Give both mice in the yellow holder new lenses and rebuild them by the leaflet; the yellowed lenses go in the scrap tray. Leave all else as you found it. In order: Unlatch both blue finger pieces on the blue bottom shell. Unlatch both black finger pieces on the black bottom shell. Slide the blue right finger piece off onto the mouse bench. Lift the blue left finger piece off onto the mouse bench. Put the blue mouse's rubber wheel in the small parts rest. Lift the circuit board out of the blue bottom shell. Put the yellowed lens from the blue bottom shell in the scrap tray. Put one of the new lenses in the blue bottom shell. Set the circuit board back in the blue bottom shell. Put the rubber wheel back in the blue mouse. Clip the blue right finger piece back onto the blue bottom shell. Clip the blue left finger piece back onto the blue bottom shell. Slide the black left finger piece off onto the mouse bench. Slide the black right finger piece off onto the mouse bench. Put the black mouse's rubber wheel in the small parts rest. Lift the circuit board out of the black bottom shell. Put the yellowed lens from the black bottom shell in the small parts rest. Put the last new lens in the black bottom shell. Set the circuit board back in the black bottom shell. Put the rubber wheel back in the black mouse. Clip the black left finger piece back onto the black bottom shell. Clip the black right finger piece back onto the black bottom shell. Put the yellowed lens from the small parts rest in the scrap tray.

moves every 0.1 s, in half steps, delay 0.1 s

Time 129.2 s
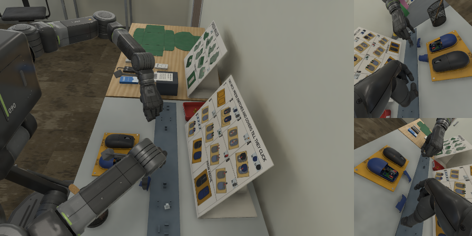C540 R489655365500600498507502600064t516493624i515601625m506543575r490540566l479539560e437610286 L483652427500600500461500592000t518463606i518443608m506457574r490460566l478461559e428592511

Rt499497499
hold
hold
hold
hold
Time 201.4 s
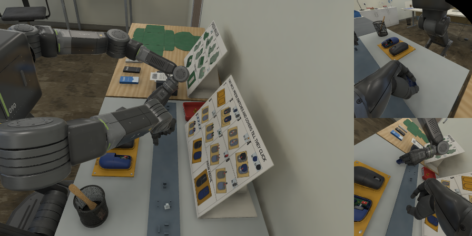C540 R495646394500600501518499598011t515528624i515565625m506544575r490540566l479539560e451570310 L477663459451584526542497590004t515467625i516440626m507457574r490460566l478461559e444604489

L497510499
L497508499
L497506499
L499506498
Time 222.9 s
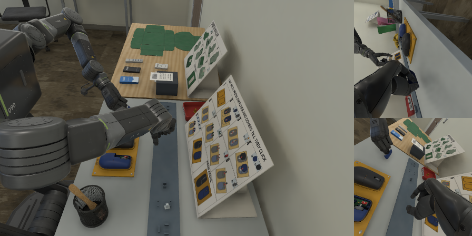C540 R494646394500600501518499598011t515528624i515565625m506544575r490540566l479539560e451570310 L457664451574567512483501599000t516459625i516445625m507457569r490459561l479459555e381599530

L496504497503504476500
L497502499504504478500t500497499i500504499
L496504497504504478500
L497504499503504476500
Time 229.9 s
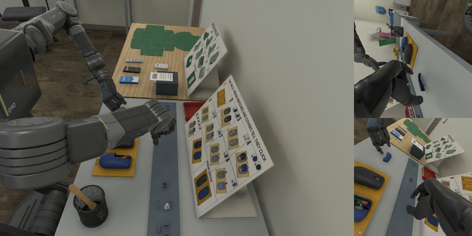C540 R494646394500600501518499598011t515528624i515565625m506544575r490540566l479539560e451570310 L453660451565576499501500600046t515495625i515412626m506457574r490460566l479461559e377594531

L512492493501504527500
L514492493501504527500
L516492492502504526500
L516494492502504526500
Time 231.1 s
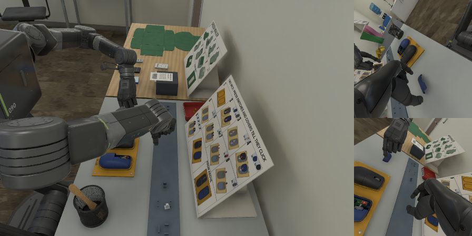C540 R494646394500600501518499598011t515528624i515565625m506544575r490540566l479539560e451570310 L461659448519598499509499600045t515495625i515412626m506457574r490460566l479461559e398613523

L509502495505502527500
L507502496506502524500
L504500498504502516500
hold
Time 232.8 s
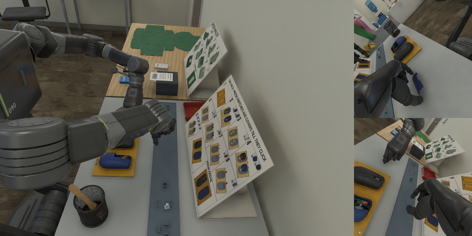C540 R494646394500600501518499598011t515528624i515565625m506544575r490540566l479539560e451570310 L462668447501600501512498599045t515495625i515412626m506457574r490460566l479461559e407620517

Lt500496500i500504500
Lt500491500i500509500
Lt500497500i500503500m500500499r500500499l500500499
Lt500501500m500500501r500499500l501500500
Lt500498500i500502500m500500501r500499500
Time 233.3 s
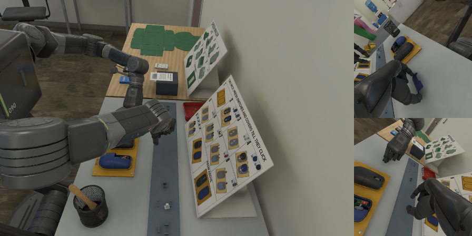C540 R494646394500600501518499598011t515528624i515565625m506544575r490540566l479539560e451570310 L462667447501600501512498599038t515490625i515417626m506457574r490460566l479461559e407620517

Lt500497500r500500501l500500501
hold
Lt501500500m500500499
Lt500497499i500504499m500500498r500500498l500500498
Lm500500497r500500497
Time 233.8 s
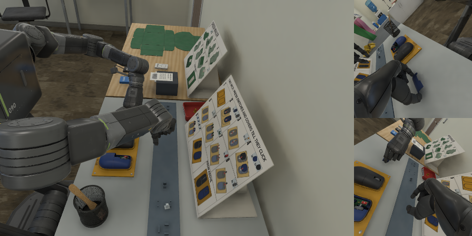C540 R494646394500600501518499598011t515528624i515565625m506544575r490540566l479539560e451570310 L462667447501600501512498599035t515488625i515419626m506457575r490460567l478461560e407620517

Lt500496500i500504500m500500497r500500497l501500497
Lt500495500i500504500m500500497r500500497l501499498
Lm500500497l500499498
Li501505500r500499498
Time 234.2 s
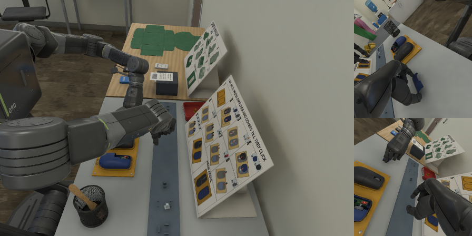C540 R494646394500600501518499598011t515528624i515565625m506544575r490540566l479539560e451570310 L462667447501600501512498599034t515487624i515421625m506456571r490460563l479461557e407620517

Lt501496500
hold
hold
L500498496500494500500
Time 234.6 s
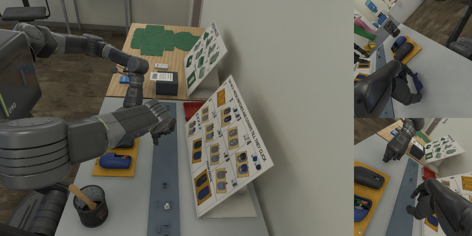C540 R494646394500600501518499598011t515528624i515565625m506544575r490540566l479539560e451570310 L462667447501600501512498599034t515487624i515421626m506456569r490459561l478460556e407620517

L503498492500488500500
L506498490500478500500
L508498489500472500500
L509496486500468500500
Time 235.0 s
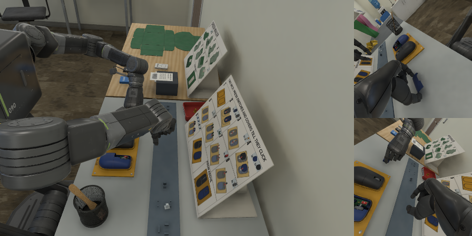C540 R494646394500600501518499598011t515528624i515565625m506544575r490540566l479539560e451570310 L463667446500600501504499600034t515487625i515421626m506456569r490459561l478460556e407620517

L510498485500466500500i500503500
L511498483500466500500
L510498485500466500500
L510496484502466499500i500504499
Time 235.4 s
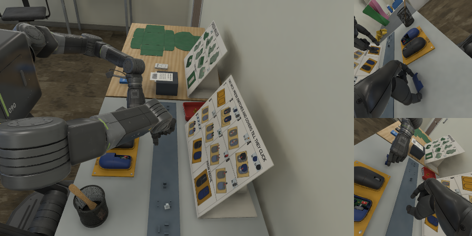C540 R494646394500600501518499598011t515528624i515565625m506544575r490540566l479539560e451570310 L465667444499600501479499598034t515487625i515421626m506456569r490459561l478460556e406621518

L510498485502466499500
L510498484499466498500
L510498485499466498500
L510498485500466500500
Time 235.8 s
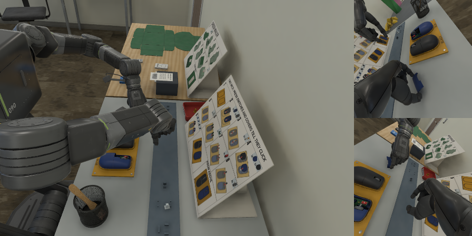C540 R494646394500600501518499598011t515528624i515565625m506544575r490540566l479539560e451570310 L468668441499600501456499590034t515487625i515421625m506456569r490459561l478460556e405621518

L512496485500466500500
L510498484500466500500
L510498485502466499500e509508491
L510498485502464499500
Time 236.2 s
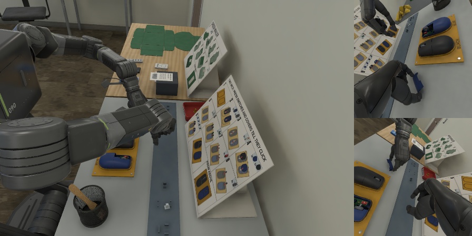C540 R494646394500600501518499598011t515528624i515565625m506544575r490540566l479539560e451570310 L470667438499600501437498577033t515487625i515422625m506456569r490459561l478460556e406624516

L510498485502464499500
L510498485500466500500t500501500i500497501m500500505r500502503l501502503
L510498484500466500500t499502500
L495498503500508500500i500497500m500500504r500501503
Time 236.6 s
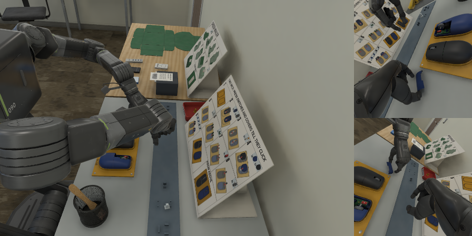C540 R494646394500600501518499598011t515528624i515565625m506544575r490540566l479539560e451570310 L473667436498600501420498560030t516484624i515422626m506457572r490460563l479461557e409627513

L490498507l500500501
Lr500499501l500499501
Lr500499501
hold
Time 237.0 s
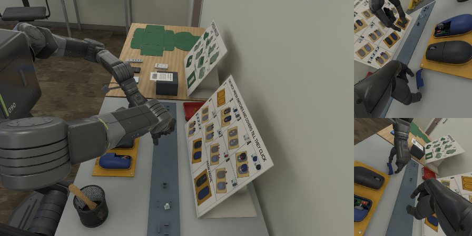C540 R494646394500600501518499598011t515528624i515565625m506544575r490540566l479539560e451570310 L472667436498600501424498565032t515486624i515421625m506457574r490460565l479462559e408625514

L499492498
L497476499
L496462497500498500500
L491458496500494500500
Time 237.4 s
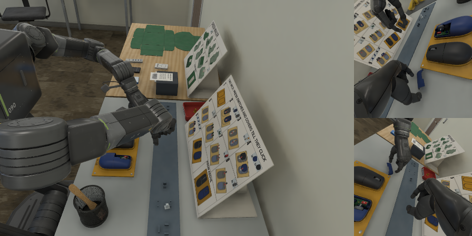C540 R495646394500600501518499598011t515528624i515565625m506544575r490540566l479539560e451570310 L472665436498600501424498565032t515486624i515421625m506457574r491460566l479461559e408625515

L479466491501490497500
L460480480501480497500
L448494473499472498500
L449502475499470498500
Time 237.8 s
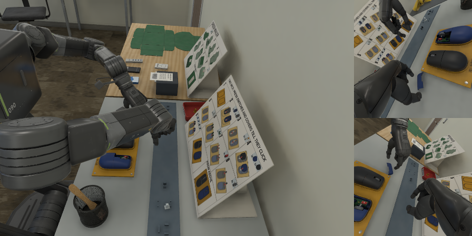C540 R494646394500600501518499598011t515528624i515565625m506544575r490540566l479539560e451570310 L467660434500600501418499557032t515486624i515421625m506457574r491460566l479461559e408624515

L460504480499476498500
L476512488500486500500
L490520494
L496526497
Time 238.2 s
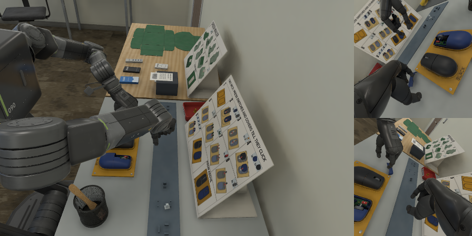C540 R494646394500600501518499598011t515528624i515565625m506544575r490540566l479539560e451570310 L460662431500600500411500545032t515486624i515421625m506457574r491460566l479461559e407629513

L497522499
L497512499
hold
L499498498
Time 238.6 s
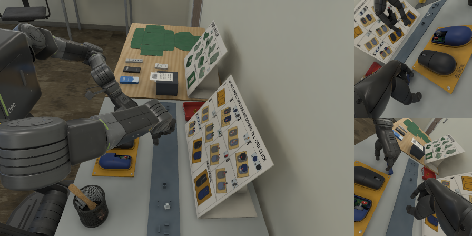C540 R494646394500600501518499598011t515528624i515565625m506544575r490540566l479539560e451570310 L460666431500600500411500545032t515486624i515421625m506457574r491460566l479461559e406630513

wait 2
L502498499
L506498499499500498500
L511498499
L512498498
L512496498
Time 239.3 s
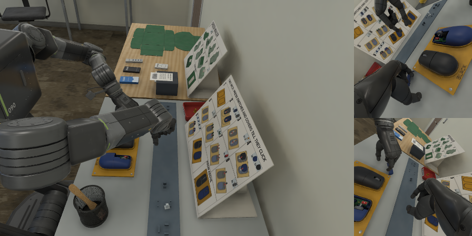C540 R494646394500600501518499598011t515528624i515565625m506544575r490540566l479539560e451570310 L461666431500600500411500545032t515486624i515421625m506457574r491460566l479461559e406630513

L513496500
L514498502
L514498502
L513498502
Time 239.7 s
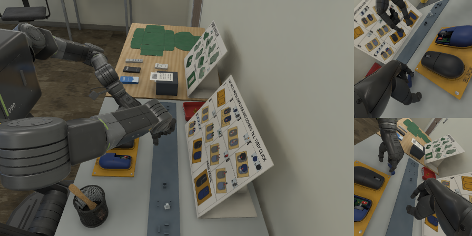C540 R494646394500600501518499598011t515528624i515565625m506544575r490540566l479539560e451570310 L465666431500600500411500545032t515486624i515421625m506457574r491460566l479461559e408630512

L513498502
L512498505
L512498505
L513498507
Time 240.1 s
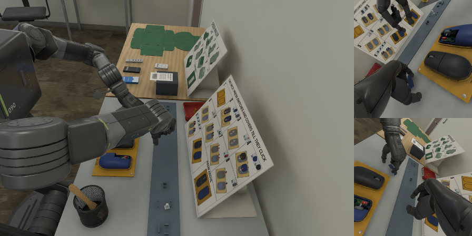C540 R494646394500600501518499598011t515528624i515565625m506544575r490540566l479539560e451570310 L467666432500600500411500545032t515486624i515421625m506457574r491460566l479461559e408630512

L511498508
L507498505
hold
L498496496
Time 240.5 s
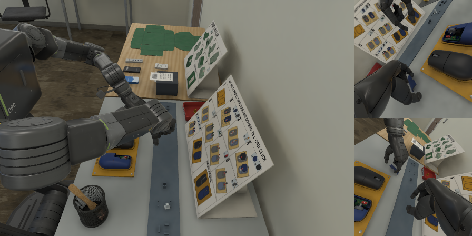C540 R494646394500600501518499598011t515528624i515565625m506544575r490540566l479539560e451570310 L470666433500600500411500545032t515486624i515421625m506457574r491460566l479461559e408629512

L494492492
L494482492
L494470492
L495460496
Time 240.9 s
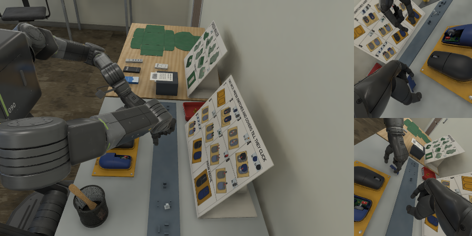C540 R494646394500600501518499598011t515528624i515565625m506544575r490540566l479539560e451570310 L469664432501600500411500545032t515486624i515421625m506457574r491460566l479461559e410629511

L496458497
L497468499
hold
hold
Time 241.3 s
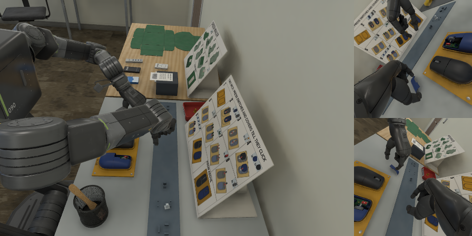C540 R494646394500600501518499598011t515528624i515565625m506544575r490540566l479539560e451570310 L469657432501600500411501545032t515486624i515421625m506457574r491460566l479461559e411627511

hold
hold
R497498499e502522490
Re503546480
Re504560478
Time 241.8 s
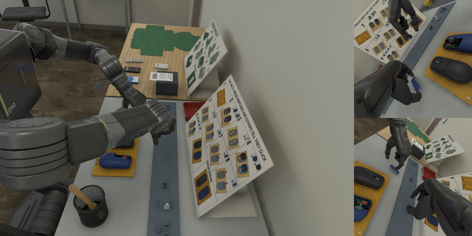C540 R494646394500600501518499598011t515528624i515565625m506544575r490540566l479539560e451574309 L469657432501600500411501545032t515486624i515421625m506457574r491460566l479461559e411627511

Re500558478
Re501560484
Re500562487
Re500566491
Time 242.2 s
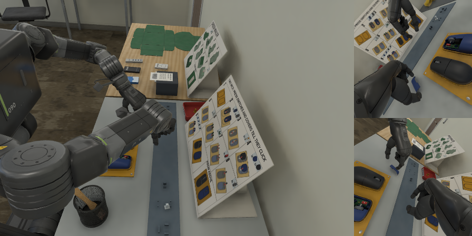C540 R494646394500600501518499598011t515528624i515565625m506544575r490540566l479539560e451582306 L469657432501600500411501545032t515486624i515421625m506457574r491460566l479461559e411627511

Re497566495
Re497554499
hold
hold
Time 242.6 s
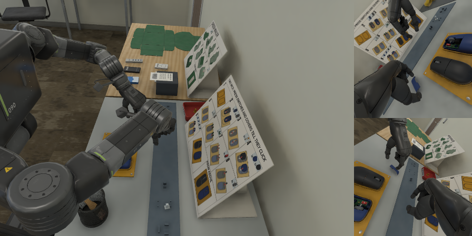C540 R495646394500600501518499598011t515528624i515565625m506544575r490540566l479539560e451596304 L469657432501600500411500545032t515486624i515421625m506457574r491460566l479461559e411627511

hold
Ri500501500
Rt500494502i499509502
Rt500481503i499523502
Rt500469501i500530500
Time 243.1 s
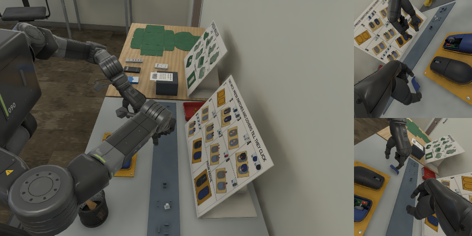C540 R494646394500600501518499598014t515527625i515567626m506544575r490540566l479539560e451595304 L469657432500600500411500545032t515486624i515421625m506457574r491460566l479461559e411627511

Rt500468497i501530496
Rt500478496
hold
hold
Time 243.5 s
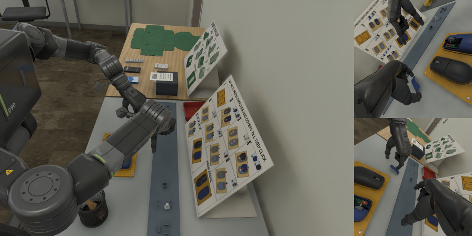C540 R494646394500600501518499598069t515490624i515604624m506544575r490540566l479539560e451595304 L469657432501600500411500545032t515486624i515421625m506457574r491460566l479461559e411627511

hold
hold
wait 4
Rt500501501i500494502 L512486501500508500500
R497498499t500507502i500487502 L526472502500518500500
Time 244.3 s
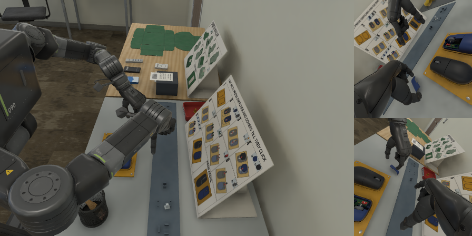C540 R494646394500600501518499598071t515488623i515605624m506544575r490540566l479539560e451595304 L469657432500600500411500545032t515486624i515421625m506457574r491460566l479461559e411627511

R495500503500506500500t500512501i500484497 L543456505500530500500
R491504509500514500500t500514501i500488495 L550448505500536500500
R487506518498526501500i500490488 L556442504500540500500
R482508525499534503500i501489485 L557442506500542500500
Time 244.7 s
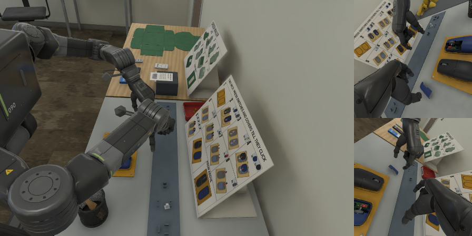C540 R494647396500600501525499597049t515500625i515586621m506544575r490540566l479539560e451595304 L478649433500600500422500563032t515486624i515421625m506457574r491460566l479461559e416623511

R477510530499538503500i501490488 L557442506500542500500
R478512532500540500500t500500497i501491495 L556442507500540500500
R478512532500542500500t500505492i500497499 L555442505500540500500
R476512531499542503500t501511484i500496500 L553444506500538500500
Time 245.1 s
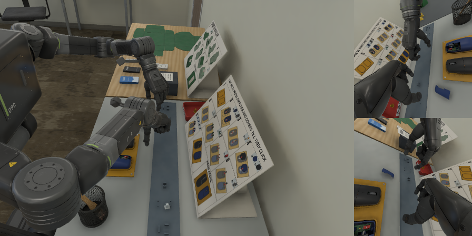C540 R489650402498600500552501585037t515506622i517572608m506544575r490540566l479539560e452592307 L491636435500600500446500584032t515486624i515421625m506457574r491460566l479461559e427616505

R477510530499542503500t501510484 L543454505500532500500
R477510530498542501500t501509489 L529468503499522498500
R478510532498542501500t500505498 L513482500501512497500
R476510533498542501500t500504499i501495498m500500498r500500499l500500499
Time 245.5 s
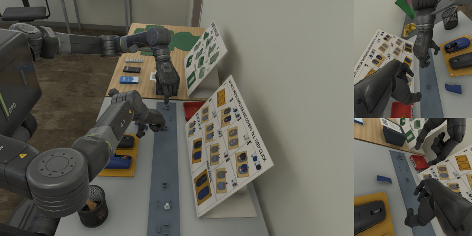C540 R486652408497600500572502570024t516518607i517570608m506544575r490540566l479539560e454593312 L497630436500600500460500592032t515486624i515421625m506457574r491460566l479461559e433613501

R476512533501542502500t500500499i500501500m499500500r500501500l501500500e513506550
R476512531501540502500t500501499i500499500
R477512530499540503500t501507498i501495498m500500499r500500499l500500499 L499498498
R477512530498542501500t500501500i500501500m501500500r500499500l499500500
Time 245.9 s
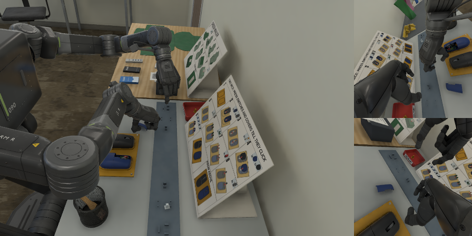C540 R481655414496600501588503547021t516521606i517569607m506544574r490541566l479539560e457594322 L498630436500600500461500592032t515486624i515421625m506457574r491460566l479461559e434612500

R477512530498542501500t500501500r500500501l500500501
R477512530498542501500m500500501r500500501l500500501
R477512530499542503500
R477510530499540503500
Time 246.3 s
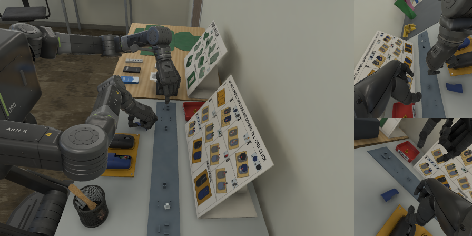C540 R477658421495600501598505520019t516523606i517570607m506544574r490540566l478539560e458598334 L498630436500600500461500592032t515486624i515421625m506457574r491460566l479461559e434612500

R477510530498540501500
R477512530498540501500e489536569
R477512530498542501500e485540566
R478514527499540503500
